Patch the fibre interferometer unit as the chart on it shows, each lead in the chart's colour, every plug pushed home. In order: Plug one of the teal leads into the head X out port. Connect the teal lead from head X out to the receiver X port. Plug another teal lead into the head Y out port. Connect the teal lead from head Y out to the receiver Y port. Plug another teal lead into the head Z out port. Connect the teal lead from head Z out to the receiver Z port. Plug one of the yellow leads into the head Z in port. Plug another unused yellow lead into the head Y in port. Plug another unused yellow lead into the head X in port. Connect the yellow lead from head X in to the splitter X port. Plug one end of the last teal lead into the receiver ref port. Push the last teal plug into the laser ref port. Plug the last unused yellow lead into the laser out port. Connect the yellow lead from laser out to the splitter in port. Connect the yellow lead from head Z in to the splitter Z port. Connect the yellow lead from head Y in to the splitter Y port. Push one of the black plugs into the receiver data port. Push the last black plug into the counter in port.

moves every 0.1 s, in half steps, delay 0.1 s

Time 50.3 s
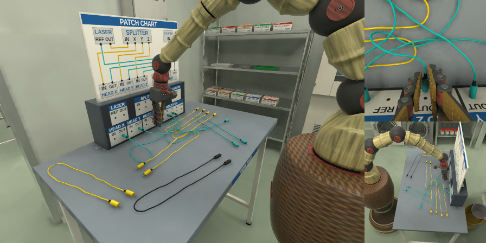C524 R465592457488599509439500421012e547464404

R502498502
hold
hold
hold
R498496502
R493494504502500502500
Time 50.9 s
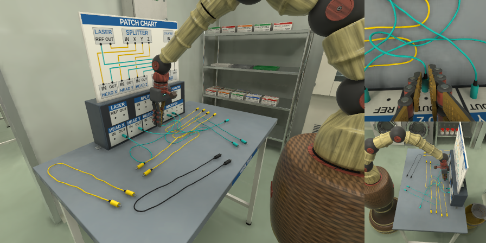C524 R465592457488599509439500421012e547464405

R489492506
R489492508
R490492510500500502500
R488492511
R486492511503500504500
